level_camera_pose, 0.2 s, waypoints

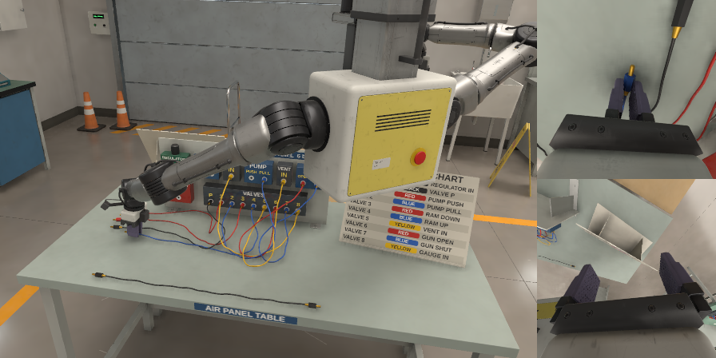R 501 302 1433, 0 100 0, 91 0 42, 94. L -454 802 1238, -10 99 2, 21 0 98, 13. Base. Camera 828, 1 43 90, 100 -3 0
R625576608500600500591500542094 L386700559490599502521500598013 B500500500

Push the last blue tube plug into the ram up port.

L388693560491600504534500594000
